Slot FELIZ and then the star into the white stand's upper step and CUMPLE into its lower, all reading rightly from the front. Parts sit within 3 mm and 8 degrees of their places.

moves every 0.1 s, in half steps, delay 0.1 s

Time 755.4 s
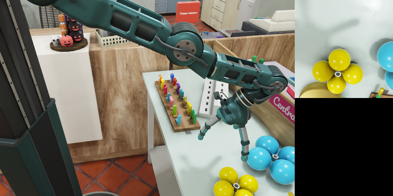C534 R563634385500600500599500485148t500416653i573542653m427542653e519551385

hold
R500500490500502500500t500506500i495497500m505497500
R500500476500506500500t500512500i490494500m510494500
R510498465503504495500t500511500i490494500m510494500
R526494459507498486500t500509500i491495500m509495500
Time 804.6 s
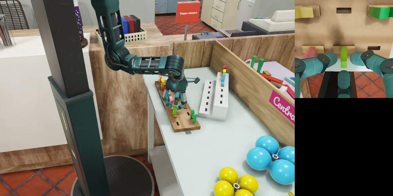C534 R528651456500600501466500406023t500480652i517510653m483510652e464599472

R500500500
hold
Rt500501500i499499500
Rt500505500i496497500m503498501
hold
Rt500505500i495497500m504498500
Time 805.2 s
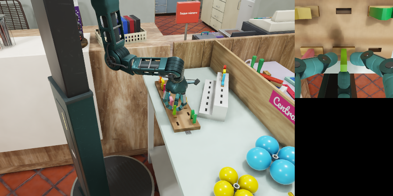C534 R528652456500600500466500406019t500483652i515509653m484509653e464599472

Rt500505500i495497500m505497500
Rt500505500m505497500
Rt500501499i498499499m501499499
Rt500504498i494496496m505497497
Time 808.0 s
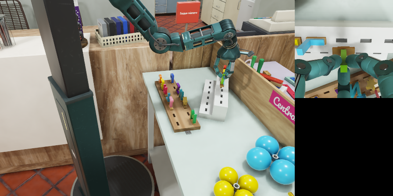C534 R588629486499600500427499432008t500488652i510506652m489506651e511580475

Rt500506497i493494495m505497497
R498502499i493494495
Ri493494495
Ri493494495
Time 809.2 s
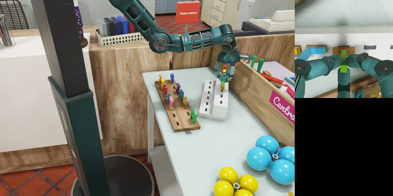C534 R589633486501600500426501433008t500487652i511506652m489506651e510581475

R500514500i492493496
R498514499i493493496
R500510500i493493495
R500504500i493493495
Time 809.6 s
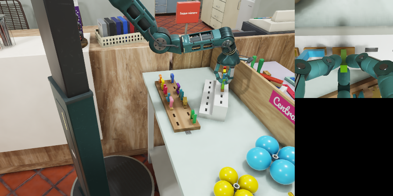C534 R589635486501600500426501433008t500487652i510506652m489506652e509581475

Ri493493495
Ri493493495
Ri493494496m504497498
Rt500503499i497497498m502499499
Rt500499500i501500500m499500500
Rt500499500
Rt500498500i501501500m498501500
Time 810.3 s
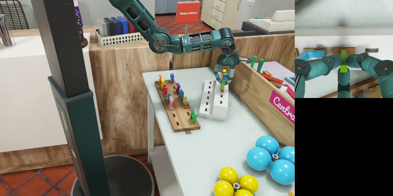C534 R589636486501600500426501433012t500485652i512507652m488507652e509581475

Rt500498500i502501500m498501500
R500500500t500496500i503502500m496502500
Rt500492500i508504500m493504500
hold
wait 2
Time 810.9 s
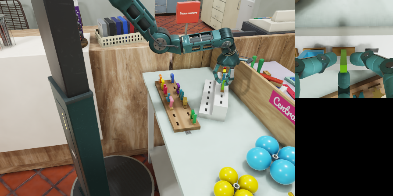C534 R589636486501600500426501433027t500478652i519511652m481511652e509581475

R500498500
R500496500
R497486501
R494474501
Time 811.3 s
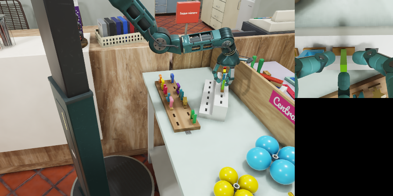C534 R589635486501600500426501433029t500477652i520512652m480511652e509581475

R470470511500492500500
R441470522499482502500
R418480531499476502500
R407492535502474501500
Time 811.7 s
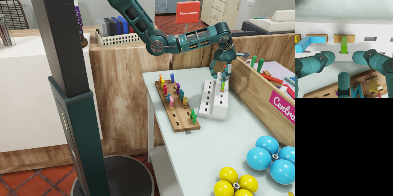C534 R583630488501600500430500429029t500477652i520512652m480511652e505584476

R402504536502474501500
R404512536499474502500
R407520535499472502500
R408526534501472503500
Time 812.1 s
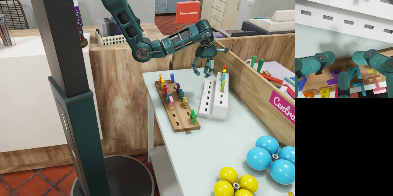C534 R562630495501600500445500417029t500477652i520512652m480511652e489593478

R411538533501474503500
R415550531501478503500
R435562523502484501500
R461570514502490501500
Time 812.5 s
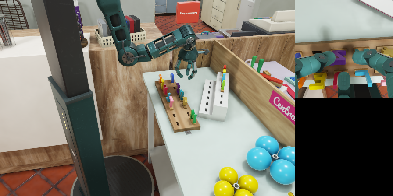C534 R543638502500600500462500408029t500477652i520512652m480511652e473598478

R484562506500494500500
R497544501
R502524501
R502508501
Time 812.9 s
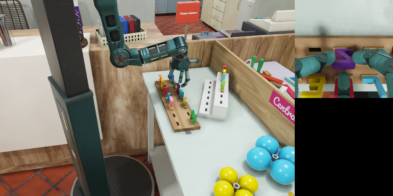C534 R538651504500600500467500406029t500477652i520512652m480511652e467599478

R500500500
hold
Ri499500500
Rt500504500i496498500m503498500
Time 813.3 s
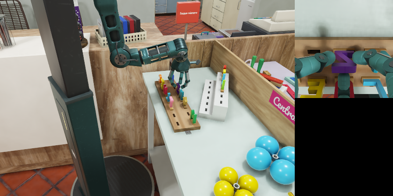C534 R538651504500600500467500406029t500477652i520512652m480511652e467599478

hold
Rt500504500i496498500m503498500
Rt500504500i496498500m504498500
Rt500501500i499499500m501500500
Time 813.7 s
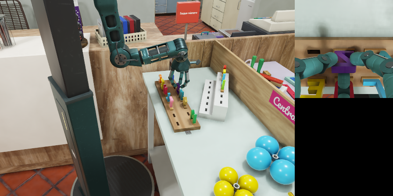C534 R538651504500600500467500406020t500482652i516509652m484509652e467599478

Rt500503499i495497498m505497498
Rt500504498i494497497m506497497
hold
R500498500
R500492500i496498498
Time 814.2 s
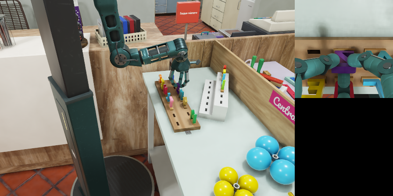C534 R538651504500600500467500406016t500484651i513507651m485509652e467599478

R500480500
R500468500
R508448496502502501500
R519426486501506503500
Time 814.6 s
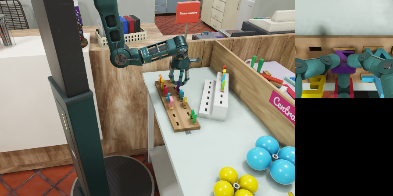C534 R538647504501600500467500406015t500484651i512507651m485509652e467599478

R540424474499512502500
R562436460499518502500
R577450449501522503500
R584462446501522503500
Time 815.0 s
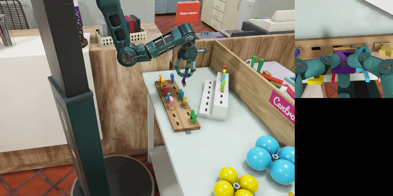C534 R546632499500600500459500409015t500484651i512507651m485509652e477597478

R586470446499524502500
R588478444499524502500
R587486441500524500500
R587492441500526500500
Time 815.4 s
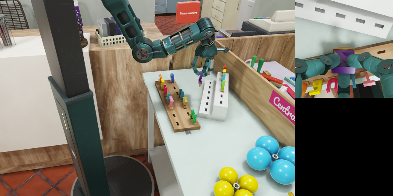C534 R567625485497600501442499419015t500484651i512507651m485509652e498588473

R585502444499524502500
R580514448499522502500
R557522464498516499500
R528526481499508497500
